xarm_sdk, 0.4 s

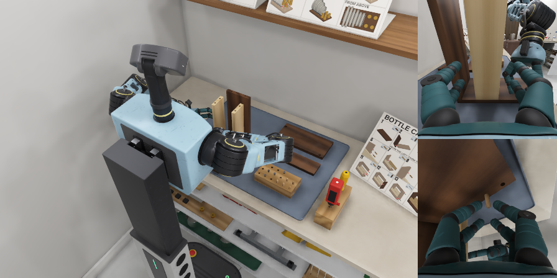R 367 113 56, 25 50 -83, -77 62 13, 17, tips 18 -16 131, 19 17 132, -19 13 131, -19 -13 130. L 454 164 135, 3 -100 2, -100 -3 -2, 86, tips 19 51 131, 19 -52 131, -19 -51 131, -19 51 131. Base. Camera -505 -671 1291, 53 47 -71, 60 -80 -8
right.set_servo_cartesian([366.8, 113.3, 56.3, 170.8, 32.7, -133.5])
right.set_gripper_position(129)
right.move_thumb(18.4, -15.8, 131.4)
right.move_index(18.6, 17.3, 131.6)
right.move_middle(-18.6, 13.2, 130.6)
right.move_ring(-18.6, -13.4, 130.4)
left.set_servo_cartesian([454.5, 164.1, 135.2, -49.5, -88.6, 141.4])
left.set_gripper_position(657)
left.move_thumb(18.8, 51.1, 131.2)
left.move_index(18.6, -51.5, 131.4)
left.move_middle(-18.6, -51.3, 131.3)
left.move_ring(-18.6, 51.2, 131.1)
base.move(0.0, 0.0, 0.0)

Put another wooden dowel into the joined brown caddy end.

right.set_servo_cartesian([367.8, 113.0, 61.4, 170.9, 32.6, -133.5])
right.set_gripper_position(109)
right.move_thumb(18.4, -15.7, 131.4)
right.move_index(18.6, 15.3, 131.0)
right.move_middle(-18.6, 15.7, 131.6)
right.move_ring(-18.6, -15.2, 131.3)
left.set_servo_cartesian([454.4, 164.2, 135.2, -50.9, -88.6, 142.7])
left.set_gripper_position(659)
left.move_thumb(18.5, 51.8, 131.5)
left.move_index(18.6, -51.4, 131.4)
left.move_middle(-18.6, -50.9, 131.4)
left.move_ring(-18.6, 51.6, 131.0)
base.move(0.0, 0.1, 0.0)
